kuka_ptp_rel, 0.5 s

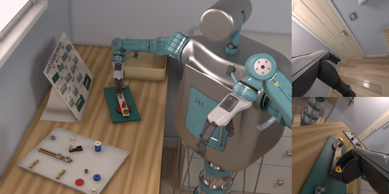R joints -46 44 61 57 101 -92 -117, 42 -642 53, 1 0 -100, 71 70 1, 18, tips 16 30 124, 24 63 125, 6 63 125. L joints 107 56 -51 116 84 -111 54, 425 266 504, 0 0 -100, -100 0 0, 96, tips 15 12 123, 21 -106 124, 4 -106 125. Torso joints 343. Base. Camera 1133 767 1188, -56 -62 -55, -76 65 5

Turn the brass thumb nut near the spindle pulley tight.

R: PTP_REL {A1 -2.74, A2 -19.08, A3 8.21, A4 23.70, A5 -6.66, A6 24.89, A7 44.82}
R: GRIP(2.8)
L: PTP_REL {A1 0.03, A2 -0.11, A3 -0.04, A4 -0.03, A5 -0.03, A6 -0.04, A7 0.06}
